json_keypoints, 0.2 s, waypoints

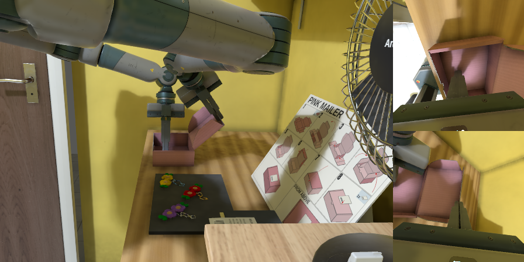R 787 -28 159, 69 -7 -72, 58 -55 60, 1. L 695 121 17, -20 -21 -96, 73 -68 0, 0. Base. Camera -41 -614 416, 74 60 -30, 64 -76 5
{"right": {"points": [704.6, -20.3, 245.9, 781.2, -22.5, 153.0, 793.5, -34.1, 165.8]}, "left": {"points": [718.6, 146.9, 131.4, 701.9, 114.3, 16.7, 687.3, 128.0, 16.6]}, "base": [0.0, 0.0, 0.000]}

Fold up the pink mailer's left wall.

{"right": {"points": [698.8, -13.6, 226.7, 783.2, -23.0, 141.3, 793.8, -32.9, 155.2]}, "left": {"points": [718.2, 147.3, 124.8, 701.6, 114.8, 10.0, 687.0, 128.5, 10.0]}, "base": [0.0, 0.0, 0.001]}
